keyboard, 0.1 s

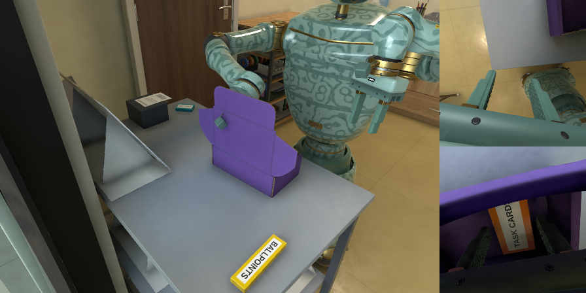R 71 499 709, 0 100 -1, -74 0 68, 69. L 346 337 611, -10 99 -10, -38 5 93, 50. Base. Camera 534, 0 55 83, 100 0 0

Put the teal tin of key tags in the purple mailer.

R> a2 r21 w3
